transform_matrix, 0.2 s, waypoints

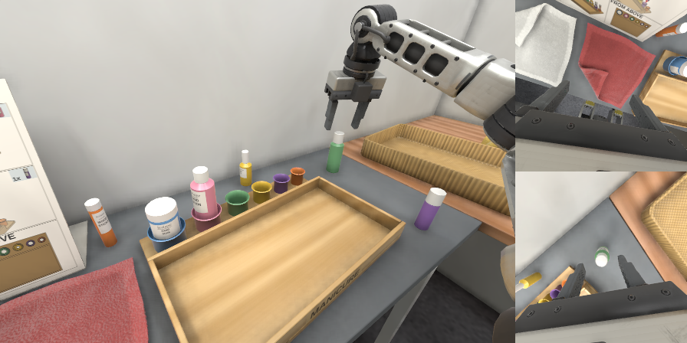R 482 -504 137, 19 -8 -98, -40 -92 0, 60. L 327 164 200, 0 0 -100, 16 -99 0, 110. Base. Head -31 31. Camera 118 -46 325, 74 -44 -51, -51 -86 0
right matrix: 0.899 -0.396 0.187 0.482 -0.389 -0.918 -0.078 -0.504 0.202 -0.003 -0.979 0.137; gripper: 0.060
left matrix: 0.987 0.161 0.003 0.327 0.161 -0.987 -0.002 0.164 0.003 0.003 -1.000 0.200; gripper: 0.110
base: 0.000 0.000 0.000
head: -0.534 0.539

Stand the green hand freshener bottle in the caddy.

right matrix: 0.899 -0.397 0.187 0.483 -0.389 -0.918 -0.078 -0.504 0.202 -0.002 -0.979 0.134
left matrix: 0.987 0.161 0.003 0.327 0.161 -0.987 -0.002 0.164 0.003 0.002 -1.000 0.200
